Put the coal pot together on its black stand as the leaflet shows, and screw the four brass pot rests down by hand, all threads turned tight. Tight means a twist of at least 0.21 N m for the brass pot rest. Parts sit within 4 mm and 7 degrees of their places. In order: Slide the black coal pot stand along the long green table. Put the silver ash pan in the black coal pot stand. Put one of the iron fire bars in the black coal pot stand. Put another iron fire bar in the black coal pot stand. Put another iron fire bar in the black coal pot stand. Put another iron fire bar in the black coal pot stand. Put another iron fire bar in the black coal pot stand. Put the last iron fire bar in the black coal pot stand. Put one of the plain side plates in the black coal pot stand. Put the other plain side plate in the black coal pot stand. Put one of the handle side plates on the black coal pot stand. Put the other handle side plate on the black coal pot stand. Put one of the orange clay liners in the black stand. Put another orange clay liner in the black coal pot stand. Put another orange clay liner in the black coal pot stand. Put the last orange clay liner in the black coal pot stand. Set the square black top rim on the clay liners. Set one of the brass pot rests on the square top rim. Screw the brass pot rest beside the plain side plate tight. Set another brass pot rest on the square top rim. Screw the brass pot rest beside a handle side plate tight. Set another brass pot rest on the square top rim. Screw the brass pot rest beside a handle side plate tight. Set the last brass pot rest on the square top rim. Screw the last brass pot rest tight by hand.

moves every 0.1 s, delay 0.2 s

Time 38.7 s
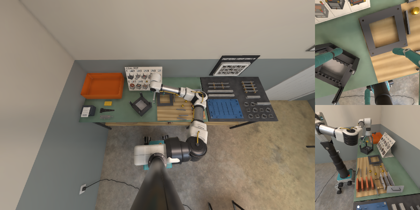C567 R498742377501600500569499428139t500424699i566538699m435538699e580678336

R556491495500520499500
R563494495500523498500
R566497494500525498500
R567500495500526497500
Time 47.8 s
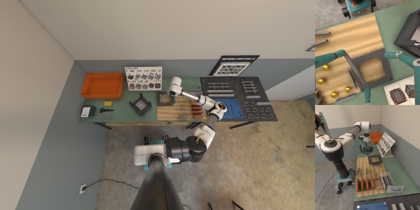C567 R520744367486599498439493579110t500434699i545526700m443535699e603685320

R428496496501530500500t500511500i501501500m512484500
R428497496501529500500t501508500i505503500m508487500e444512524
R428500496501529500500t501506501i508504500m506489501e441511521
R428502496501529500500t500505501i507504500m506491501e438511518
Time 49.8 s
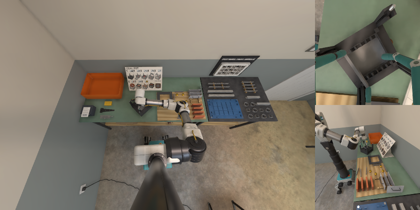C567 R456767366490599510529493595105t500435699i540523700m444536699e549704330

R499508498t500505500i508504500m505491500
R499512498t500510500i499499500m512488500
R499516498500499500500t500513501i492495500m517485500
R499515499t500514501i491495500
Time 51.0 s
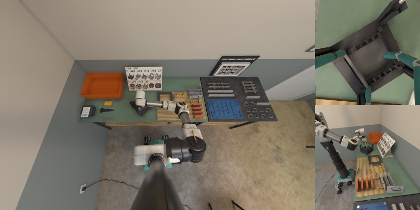C567 R455775366490599510528493596113t500433699i548527700m443535699e549707328

Rt500499500i502501500m500500499
Rt500498500i506503500m499500500
Rt500498500i505503500m498500500
R500495499t500498500i504502500m497500500
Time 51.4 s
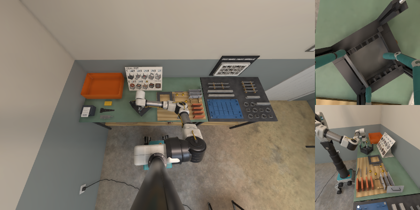C567 R455775366490599510528493596112t500433699i546526700m444536699e549707328

R500488499t500497500i503502500m497501500
R499477499t500492500i510506500m492503500
R499463499t500496500i512507500m491502500e500485510
R502451499500499500500m492500500e502480513
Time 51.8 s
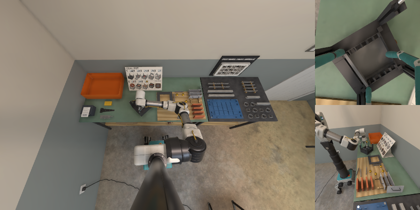C567 R456773366490599510528493596121t500429700i551529700m441538699e549706329

R507442499499498499500t500499500i506504500m495500500e506476515
R520443499499494498500t500499500m499500500e516475514
R536450499499489497500m503499500
R552463499499484496500
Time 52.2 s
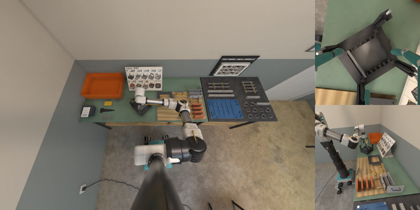C567 R457757366490599510527493596139t500425700i564537700m432539699e552699333

R563476500499481496500i500500499
R569487500499479496500
R571495499500478495500
R571501499500478495500e562486487
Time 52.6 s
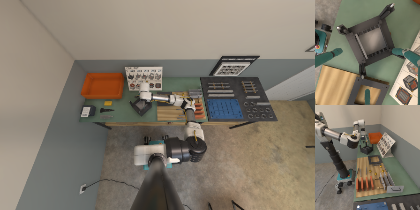C567 R474746366492599508509493599137t500425700i564537700m435538699e568694334

R570506499500478495500
R570509499500479495500
R570512499500479495500
R570514498501479495500
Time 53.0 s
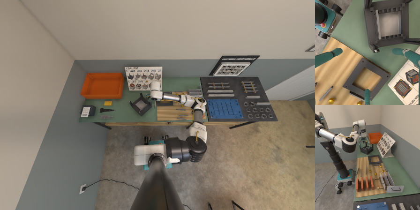C567 R497747366495600507484492598137t500425700i564537699m435538699e587690328

R570516498501479495500
R569518498502479495500
R569520499502479496500
R568521499502479496500
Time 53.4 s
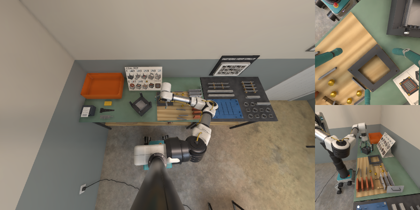C567 R520752365498600507461493592137t500425700i564537699m435538699e605687318

R568523499502479496500
R567525498503479496500e541484459
R566528498503479496500e538483459
R563529498503481497500
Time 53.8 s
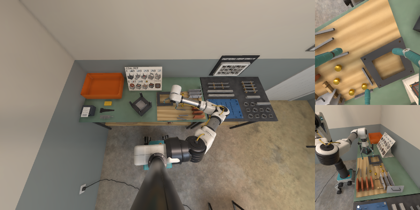C567 R542759366500600509440493580137t500425700i564537699m435538699e619684305

R557531498503483497500
R546529498502486498500
R531525499502490498500
R517517499
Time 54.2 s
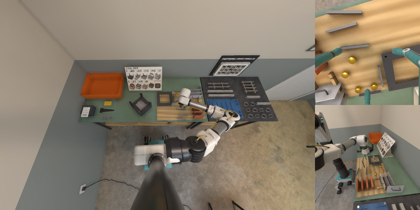C567 R563769366501599512424493565137t500425700i564537699m435538699e627680294

R507509499
hold
hold
hold
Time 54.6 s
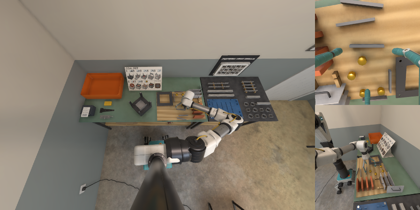C567 R569775366502599514420493560137t500425700i564537699m435538699e629680292

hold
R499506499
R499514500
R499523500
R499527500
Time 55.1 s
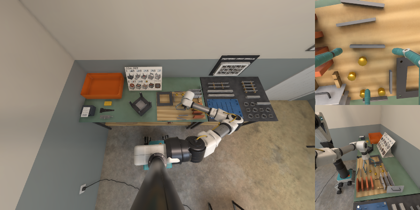C567 R569776366502599514420493560137t500425700i564537699m435538699e628681292

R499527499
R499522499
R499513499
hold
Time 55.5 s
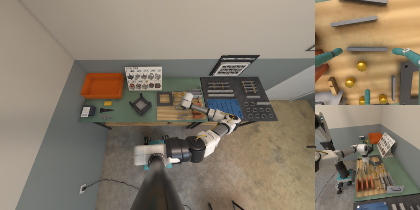C567 R569785366502599514420493560137t500425700i564537699m435538699e626684292

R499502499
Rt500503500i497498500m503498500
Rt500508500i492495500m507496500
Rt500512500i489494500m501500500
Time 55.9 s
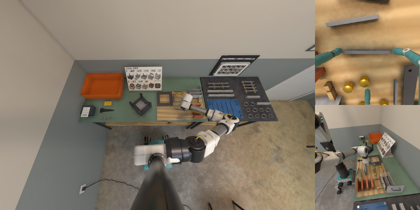C567 R569788366502599514420493560137t500425700i564537699m435538699e626685292

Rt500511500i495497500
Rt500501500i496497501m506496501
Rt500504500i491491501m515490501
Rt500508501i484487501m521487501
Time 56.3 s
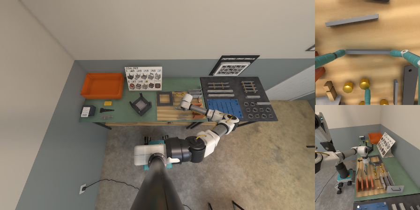C567 R569788366502599514420493560127t500434699i558536699m435538699e626685292

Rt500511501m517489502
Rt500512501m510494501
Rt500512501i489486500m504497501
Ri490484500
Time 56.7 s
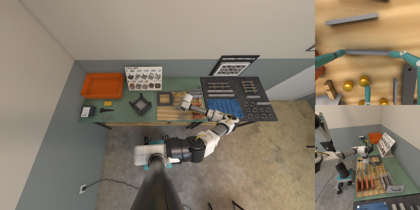C567 R569787366502599515420493559116t500433700i554535700m447531700e626685292

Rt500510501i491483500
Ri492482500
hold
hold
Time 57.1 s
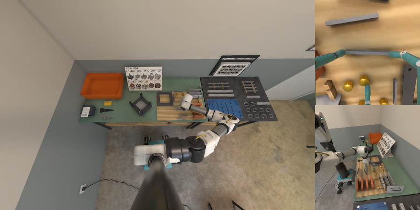C567 R569787366502599515420492559117t500432700i555534700m446532700e626685292

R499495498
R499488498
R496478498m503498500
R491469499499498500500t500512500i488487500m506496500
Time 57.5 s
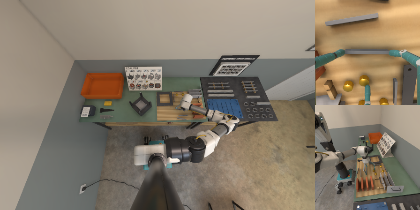C567 R569787366502599515420493560117t500432700i557533700m447531700e627685292

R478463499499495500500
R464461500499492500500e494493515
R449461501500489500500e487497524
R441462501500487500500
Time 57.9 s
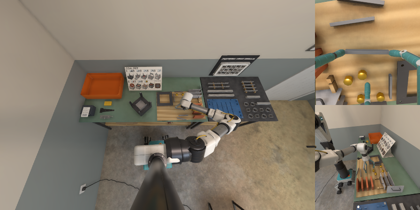C567 R565778366501599514418493557111t500432699i556533700m454526701e626682294

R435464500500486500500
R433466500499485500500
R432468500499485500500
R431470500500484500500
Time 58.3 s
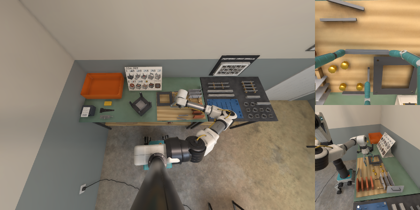C567 R546766366499599514411493545111t500432699i556534700m454526701e619683305

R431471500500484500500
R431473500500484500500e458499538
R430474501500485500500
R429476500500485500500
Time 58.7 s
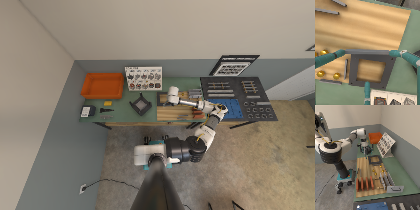C567 R524756367497599513404493528111t500432699i556534700m454526701e606685318

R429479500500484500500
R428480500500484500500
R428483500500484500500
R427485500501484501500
